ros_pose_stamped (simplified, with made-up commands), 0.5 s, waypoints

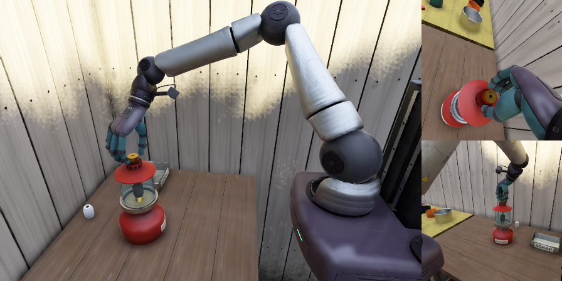R 576 -102 1096, -1 0 -100, 48 88 -1, 39, tips 15 20 124, 21 74 125, 4 74 125, -13 74 121, -27 76 109. Base. Camera 312 483 1457, 8 -88 -46, -100 -9 1
pose: {position: {x: 0.5759, y: -0.1022, z: 1.0959}, orientation: {x: -0.249, y: -0.969, z: 0.003, w: 0.003}}
gripper: {position: 0.0387}
thumb: {thumb_x: 0.0152, thumb_y: 0.0200, thumb_z: 0.1242}
index: {index_x: 0.0210, index_y: 0.0738, index_z: 0.1251}
middle: {middle_x: 0.0037, middle_y: 0.0737, middle_z: 0.1253}
ring: {ring_x: -0.0126, ring_y: 0.0738, ring_z: 0.1212}
little: {little_x: -0.0273, little_y: 0.0756, little_z: 0.1091}
base: {forward: 0.0000, left: 0.0000, turn_left: 0.000}

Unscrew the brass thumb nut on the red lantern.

pose: {position: {x: 0.5764, y: -0.0996, z: 1.0943}, orientation: {x: -0.682, y: -0.732, z: 0.001, w: 0.000}}
thumb: {thumb_x: 0.0152, thumb_y: 0.0196, thumb_z: 0.1242}
index: {index_x: 0.0213, index_y: 0.0740, index_z: 0.1253}
middle: {middle_x: 0.0037, middle_y: 0.0735, middle_z: 0.1252}
ring: {ring_x: -0.0126, ring_y: 0.0739, ring_z: 0.1211}
little: {little_x: -0.0272, little_y: 0.0752, little_z: 0.1091}
